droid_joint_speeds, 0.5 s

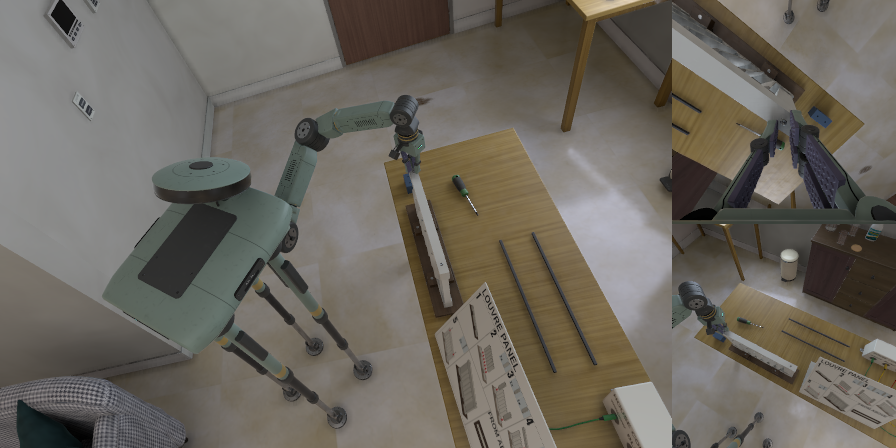R joints -5 114 74 83 66 107 111, 610 -342 1069, 0 0 -100, 29 96 0, 15. Torso joints 618. Base. Camera -238 -848 2170, 40 47 -79, 47 -84 -26

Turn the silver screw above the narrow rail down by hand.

[-0.06, 0.11, 0.10, 0.03, -0.12, -0.10, -2.18, 0.88, 0.000, 0.000, 0.000, 0.000]
